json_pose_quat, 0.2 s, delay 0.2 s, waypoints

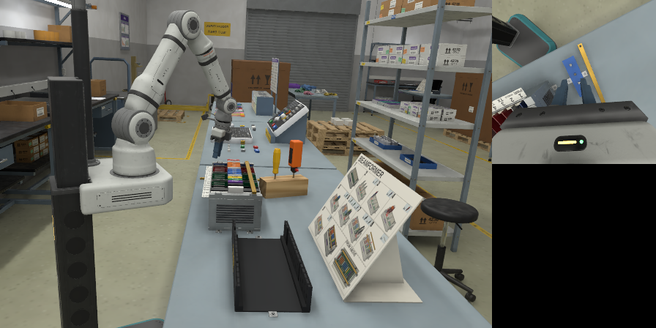R 455 195 131, -10 15 -98, 71 71 3, 24. Base. Camera -250 -1379 549, 46 85 -26, 88 -46 5
{"arm": {"position": [0.455, 0.195, 0.131], "rotation": [0.075, -0.379, -0.921, -0.049], "gripper": 0.024}, "base": [0.000, 0.000, 0.000]}

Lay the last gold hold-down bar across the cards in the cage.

{"arm": {"position": [0.458, 0.244, 0.081], "rotation": [0.098, -0.245, -0.964, -0.025]}, "base": [0.001, 0.000, 0.000]}
